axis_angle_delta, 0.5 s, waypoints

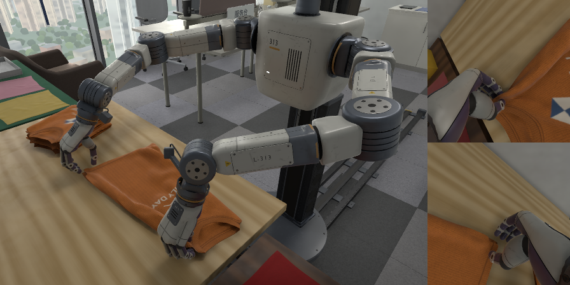R 722 -253 840, -11 1 -99, 99 -5 -11, 32, tips 15 24 124, 21 70 125, 4 70 125, -12 71 122, -28 73 109. L 653 165 831, -34 2 -94, -94 5 34, 2, tips 16 -43 122, 21 -60 125, 4 -60 124, -12 -57 122, -27 -58 109. Base. Camera 897 537 1387, -55 -63 -55, -75 66 0

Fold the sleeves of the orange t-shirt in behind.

right position: -2.1 0.5 1.1; rotation: -0.05 -1.00 0.01 3.4; gripper: 5.0; thumb: 0.0 -1.0 0.0; index: 0.0 1.0 0.0; middle: 0.0 1.0 0.0; ring: 0.0 1.0 0.0; little: 0.0 1.0 0.0
left rotation: 0.54 -0.70 0.48 0.2; gripper: 0.0; thumb: 0.0 -0.8 -0.3; index: 0.0 0.7 -0.2; middle: 0.0 0.2 -0.1; ring: 0.0 0.0 0.0; little: 0.0 0.0 0.0
base: 0.0 0.0 0.0
